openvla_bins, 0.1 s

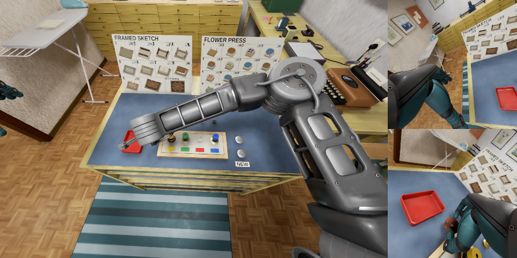R -183 30 562, 1 53 85, -43 -76 48, 20, tips 17 22 107, 17 69 108, 6 45 64, -10 42 58. L -412 -41 283, 0 53 85, 41 77 -49, 96, tips 15 12 123, 21 -106 124, 4 -106 125, -13 -107 122. Base. Head -24 58. Camera 1431, 0 -53 -85

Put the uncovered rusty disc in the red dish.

111 130 131 127 125 124 12 128 128 128 128 128 128 128 128 128 128 128 128 128 128 128 128 128 128 255 128 128 128 128 128 128 128 128 128 128 128 128 128 128 128 128 128
